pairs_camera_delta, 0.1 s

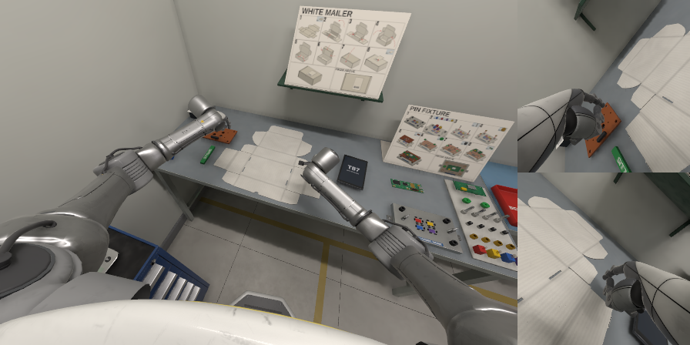R 273 2 893, 5 64 76, 29 -74 60, 0, tips 27 86 102, 31 118 131, 5 44 71, -10 41 64. L -196 -196 908, -21 55 81, -44 68 -58, 0, tips 27 -86 101, 31 -118 131, 6 -43 70, -11 -41 64. Base. Head 10 50. Camera 1546, 0 -63 -77

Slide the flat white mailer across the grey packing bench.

R: position x=+0 y=+0 z=+0 thumb thumb_x=+0 thumb_y=+0 thumb_z=+0 index index_x=+0 index_y=+0 index_z=+0 middle middle_x=+0 middle_y=+0 middle_z=-1 ring ring_x=+0 ring_y=+0 ring_z=+0 | L: position x=+23 y=+29 z=+54 rotation rx=+1.4 ry=-0.1 rz=+0.6 thumb thumb_x=+0 thumb_y=+0 thumb_z=+0 index index_x=+0 index_y=+0 index_z=+0 middle middle_x=+0 middle_y=+0 middle_z=-1 ring ring_x=+0 ring_y=+0 ring_z=+0 | head pan=+0.1 tilt=-0.1
